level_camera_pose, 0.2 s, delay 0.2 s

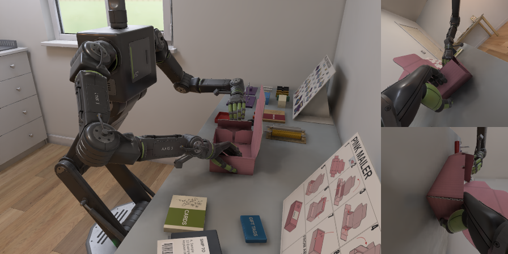R 153 568 865, 72 68 -14, 23 -5 97, 5, tips 13 37 123, 20 57 124, 4 58 124, -13 61 121, -27 60 110. L 191 519 1161, 2 83 -56, 25 54 81, 43, tips 15 -17 124, 21 -74 125, 4 -77 125, -12 -78 122, -27 -80 109. Base. Camera 590, 0 42 91, 100 1 0
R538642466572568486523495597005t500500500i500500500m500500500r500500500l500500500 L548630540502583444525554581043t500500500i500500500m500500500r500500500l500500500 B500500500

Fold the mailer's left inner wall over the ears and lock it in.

R538646465574565485523495597000t504512496i500497499m500498499l500498500 L546630527502580440526557578046i501496501m500500501
